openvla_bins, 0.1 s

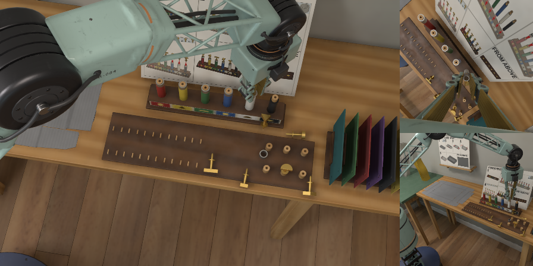R 130 -105 1251, -2 33 94, 81 -55 21, 19. Base. Camera 1278, 0 -35 -94

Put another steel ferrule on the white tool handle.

128 127 129 127 130 127 0 128 128 128
